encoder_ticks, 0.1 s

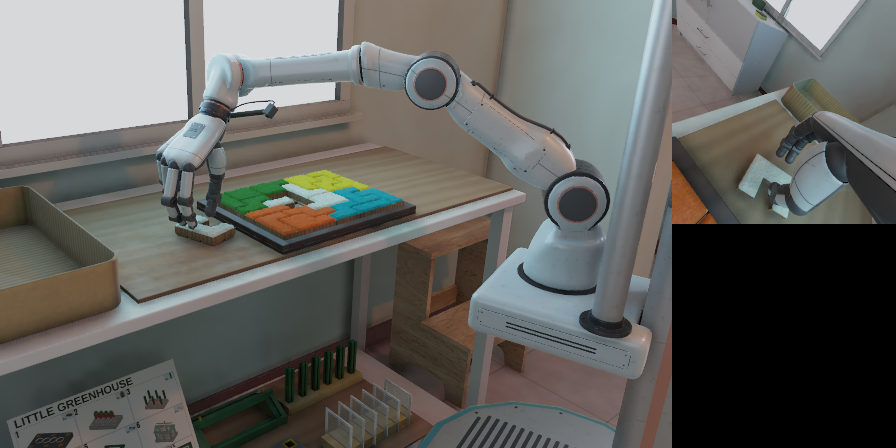R joints -19 50 49 12 86 -105, 708 362 66, 0 0 -100, -1 100 0, 46, tips 21 33 176, 34 100 178, 9 100 178, -14 57 94, -30 56 85. Torso joints 360. Base. Camera -190 1335 570, 47 -80 -37, -85 -52 4
1834,2611,2605,2185,3023,849,46,21,33,176,34,100,178,9,100,178,-14,57,94,-30,56,85,360,0,0,2048

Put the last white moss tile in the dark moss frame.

1834,2613,2611,2189,3015,847,46,21,33,176,34,101,178,9,99,178,-14,57,94,-30,56,85,360,0,0,2048
